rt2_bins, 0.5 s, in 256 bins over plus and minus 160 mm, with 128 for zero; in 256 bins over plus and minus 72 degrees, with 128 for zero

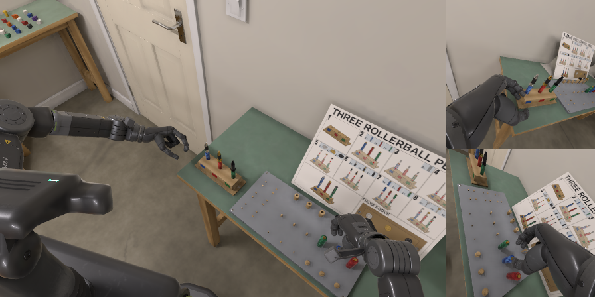R 355 -443 100, 0 1 -100, 95 30 0, 30, tips 15 25 124, 24 69 125, 6 69 125, -9 40 66, -21 39 59. L 534 89 82, -34 -75 -57, -91 41 -1, 29, tips 15 -25 125, 24 -69 126, 6 -69 126, -10 -40 66, -21 -39 59. Base. Camera 17 -259 868, 57 21 -79, 29 -96 -5

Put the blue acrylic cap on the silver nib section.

0 126 124 92 128 128 133 176 128 128 128 128 128 128 128 128 128 128 128 128 128 128 128 128 128 128 128 128 128 175 128 128 128 128 128 128 128 128 128 128 128 128 128 128 128 128 128 128
